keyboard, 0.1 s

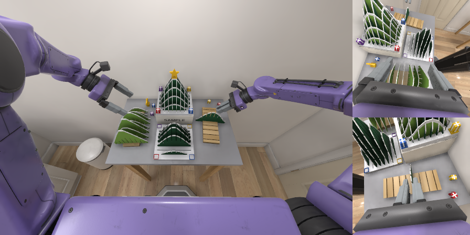R 233 489 403, -64 77 7, 11 0 99, 13. L -210 369 340, 65 76 -1, -1 0 -100, 94. Base. Head 0 54. Camera 1501, 0 81 58, 100 0 0

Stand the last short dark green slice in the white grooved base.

R> f7
